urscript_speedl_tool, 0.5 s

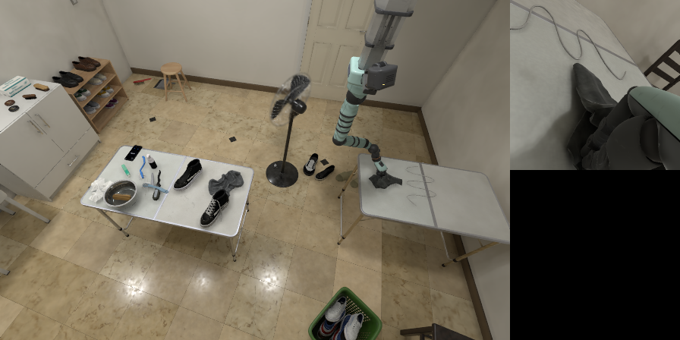R 1015 1546 1130, 6 100 -7, 66 -9 -74, 0, tips 14 41 126, 21 49 125, 5 62 125, -11 40 66, -27 38 60. Base. Camera 1563, 1 80 60, 100 -1 0

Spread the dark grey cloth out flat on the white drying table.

speedl(in_tool([0.000, 0.000, 0.000, 0.00, 0.00, 0.00]), a=5)
rq_move(254)
set_thumb([0.003, 0.029, -0.014])
set_index([-0.001, -0.017, -0.009])
set_middle([0.000, -0.018, -0.007])
set_ring([0.000, 0.000, -0.011])
set_little([0.000, 0.000, -0.009])
set_base([0.000, 0.000, 0.000])
